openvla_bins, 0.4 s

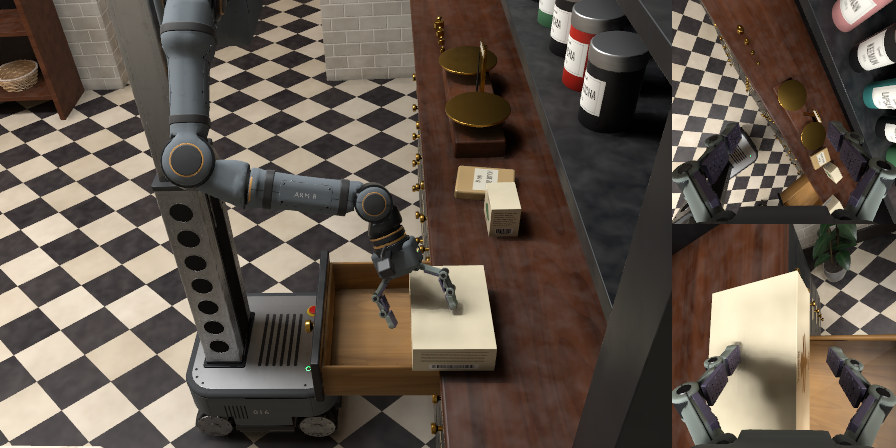R 158 167 1216, 41 90 13, -87 34 36, 106. L 136 -747 1607, 51 55 66, 77 4 -63, 106. Camera 1899, -7 -76 -65

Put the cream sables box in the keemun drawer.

127 124 126 124 155 97 255 128 128 127 128 128 128 255
